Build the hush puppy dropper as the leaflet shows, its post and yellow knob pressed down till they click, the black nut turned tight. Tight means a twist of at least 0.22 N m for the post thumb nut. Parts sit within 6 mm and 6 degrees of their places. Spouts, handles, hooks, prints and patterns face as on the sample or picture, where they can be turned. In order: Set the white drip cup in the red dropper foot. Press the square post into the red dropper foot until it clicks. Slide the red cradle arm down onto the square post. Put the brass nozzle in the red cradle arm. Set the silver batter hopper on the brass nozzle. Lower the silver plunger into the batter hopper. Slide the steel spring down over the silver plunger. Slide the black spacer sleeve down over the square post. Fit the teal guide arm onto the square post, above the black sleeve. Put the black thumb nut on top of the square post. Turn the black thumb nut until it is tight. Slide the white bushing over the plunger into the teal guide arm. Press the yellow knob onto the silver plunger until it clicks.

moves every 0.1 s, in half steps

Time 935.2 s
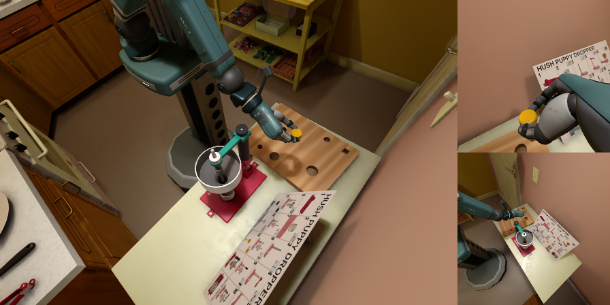C559 R530636344577564503504500400014t515526624i515564625m506544563e445537408

R419436471500514500500
R415440470500514500500
R414444467500516500500
R412448466500516500500
R408452466500518500500
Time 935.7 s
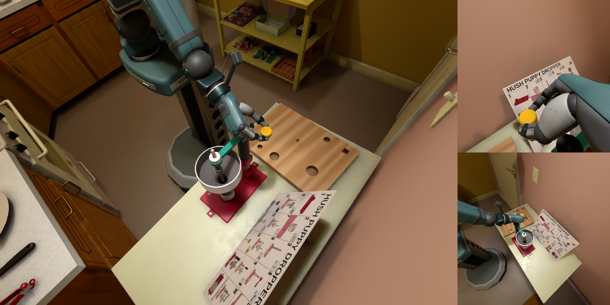C559 R504619334577563491488500401014t515526624i515564625m506544563e428525414

R408454466499518497500
R408458466499520497500
R407462468500520500500
R412470471500518500500
R424480474500516500500
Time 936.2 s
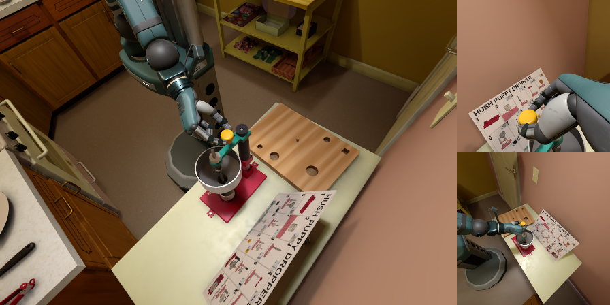C559 R480609326575562478471500404014t515526624i515564625m506544563e416519422

R440494478500512500500
R456506485498510499500
R474510491
R489506495
hold
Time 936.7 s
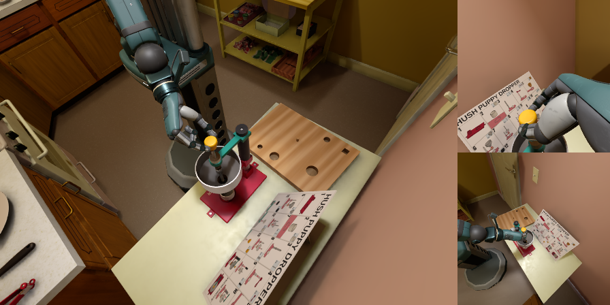C559 R472609323574561473466500406014t515526624i515564625m506544563e413518422

hold
hold
R496510498502500501500
R495518496
R497520497500500500500
R498518499
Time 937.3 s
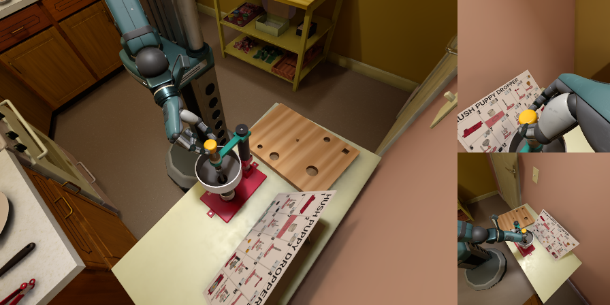C559 R472612323574562473465500406014t515526624i515564625m506544563e414519420

R499512502500500500500
hold
hold
hold
R498506499t502529489i505471487m500501500
R497514501t504538484i508463481
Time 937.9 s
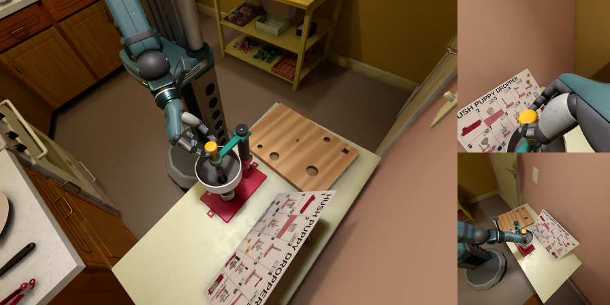C559 R472615323574562473465500406014t515526624i516564625m506544563e415520419

R497518501t504539483i507463480
R497520501i506461479
R497526501t503539483
R497530501t503540482i507462480
R497528501504500502500
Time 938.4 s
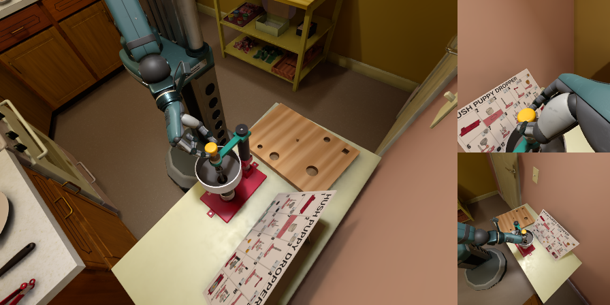C559 R471616323574561471465498406013t519526624i516564625m506545563e416520417

hold
hold
R500516500
R502506501
R502500501
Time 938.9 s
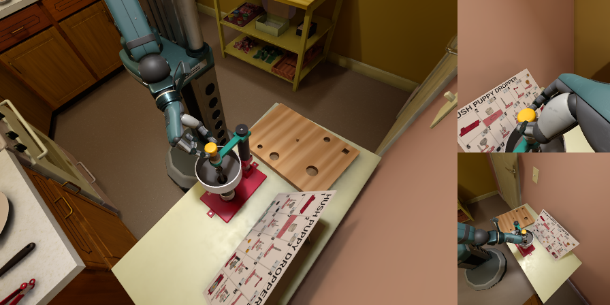C559 R471616323574561472465499406013t519526624i516564625m506545563e415520417

R502494501
R502494501
hold
hold
Rt505540482
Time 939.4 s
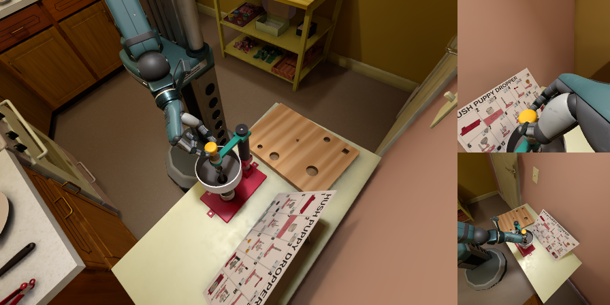C559 R471615323574562473465500406013t516526624i515564625m506545563e415520418

Rt504531489i506470487
R500500500t501511497i502489497
Rt500499500i500501500
Rt500497500i500503500
Rt500496500i500505500
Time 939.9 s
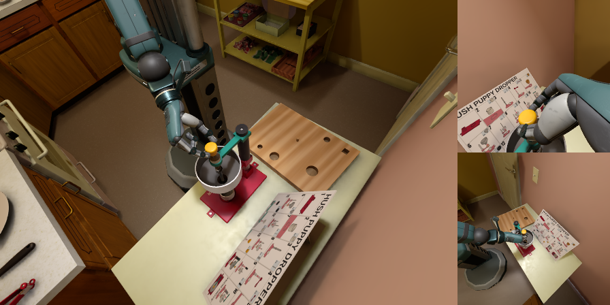C559 R472615323574562473465500406018t516523625i515567625m506545563e415520418

Rt500485499i500517499m500498503
Rt499485500i500517500m500498507
Rt499489500i500512500m500499509
Rt499497500
Rm500501504
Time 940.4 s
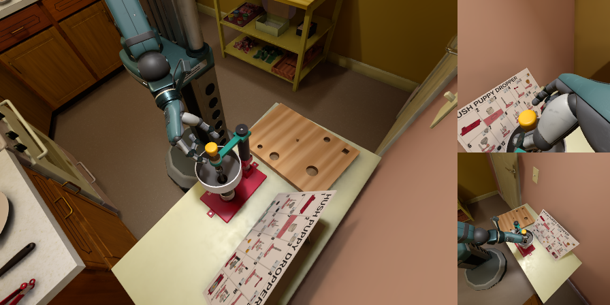C559 R472615323574562473465500406039t515510624i515583625m506543572e415520418

Rt500501500
Rm500500502
R497496501m500500501
R489482504500502500500
R479468508
R478466510500504500500
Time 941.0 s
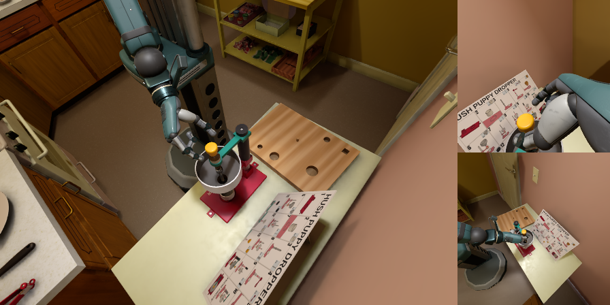C559 R469611324573562472464500407038t515510624i515583625m506544574e413518422

R482472507
R490484502
hold
hold
hold
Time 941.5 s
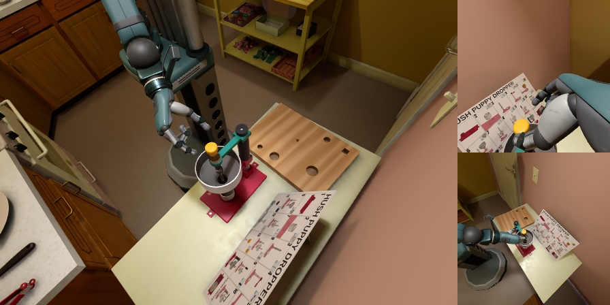C559 R467607325573562471463500407038t515510624i515583625m506544574e411517426

R493488512t500489500i500511500
R486476522
R480464535
R478460541500500500500
R479460539
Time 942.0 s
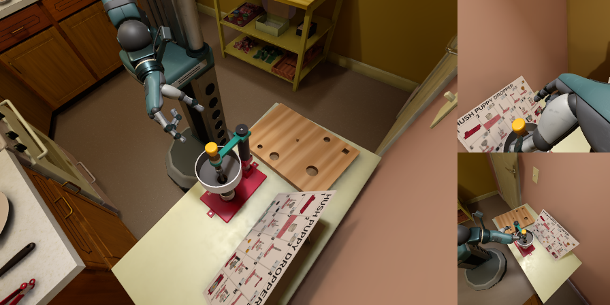C559 R462599332573562470462500407054t515500624i515594625m506544574e406515437

R481464533
R486472527
R491480520500500500500
R495490511
hold
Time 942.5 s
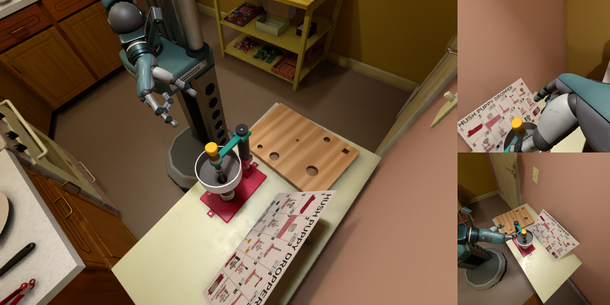C559 R459594338573562470462499407055t515499624i515594625m506544574e401514448

hold
hold
hold
hold
hold
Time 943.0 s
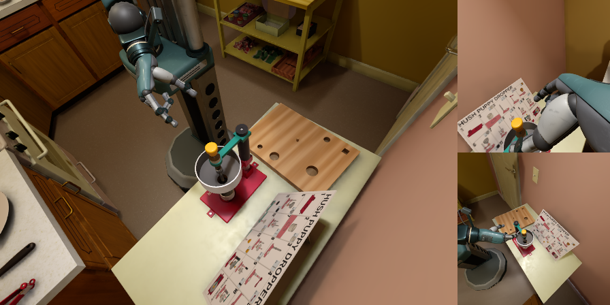C559 R460594338573562470462500407055t515499624i515594625m506544574e401514448

hold
hold
hold
hold
hold
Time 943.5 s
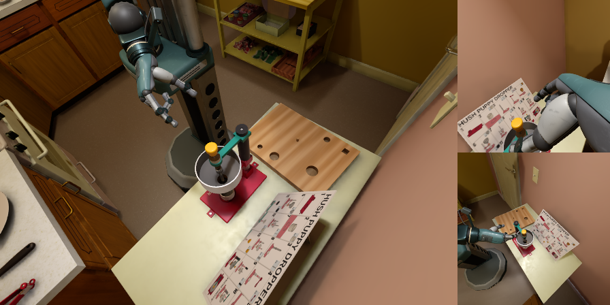C559 R460594338573562470462500407055t515499624i515594625m506544574e401514448

done
